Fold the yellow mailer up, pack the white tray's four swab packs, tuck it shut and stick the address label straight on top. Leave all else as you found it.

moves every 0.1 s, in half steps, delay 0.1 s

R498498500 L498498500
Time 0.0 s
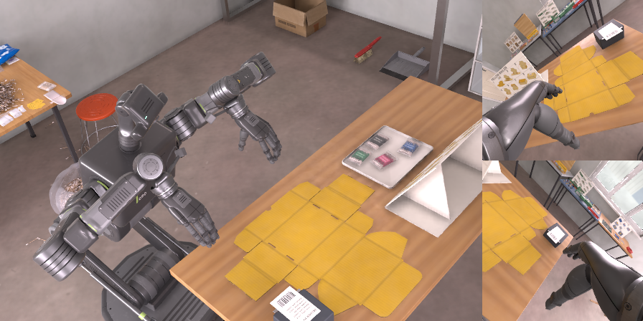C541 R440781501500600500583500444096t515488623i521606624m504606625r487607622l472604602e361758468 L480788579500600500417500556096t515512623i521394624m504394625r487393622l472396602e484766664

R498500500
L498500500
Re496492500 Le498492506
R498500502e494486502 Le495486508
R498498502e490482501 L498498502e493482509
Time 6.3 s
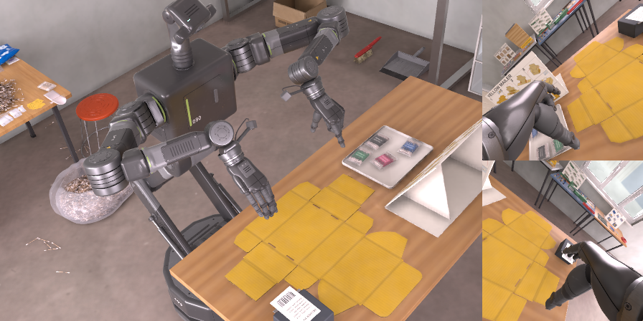C541 R481781523500600500570500429096t515488623i521606624m504606625r487607622l472604602e389733511 L536787592500600500430500571072t515512623i515395624m506456574r490460566l479462560e550740683

Ri496500500m501450480r500456492l502471507
Ri495500500m502446456r502439465l506443491 Ll500499500
Rm502467457r503454448l507443463
Rm501489475l504469455
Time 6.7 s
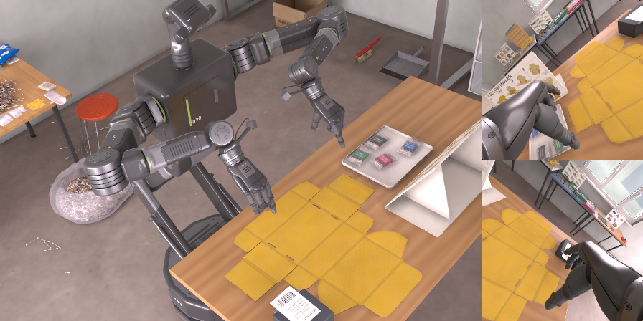C541 R481781523500600500570500429077t515488623i517605624m505555603r488559610l474570608e389733511 L536787592500600500430500571072t515512623i515395624m506456574r490460566l479461560e550740683

Rl500493469
Rm500499495l500500490
Rr500501496l501500495
Rr500501496l501501497
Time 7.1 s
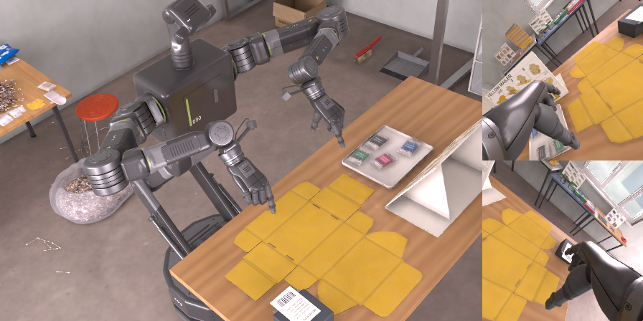C541 R481781523500600500570500429072t515488623i515605624m506544577r490539570l478538562e389733511 L536787592500600500430500571072t515512623i515395624m506456574r490460566l479461560e550740683

Rr500500498l501500498
Rr500500499l500500499
R500502504502500500500
R499506510508500501500
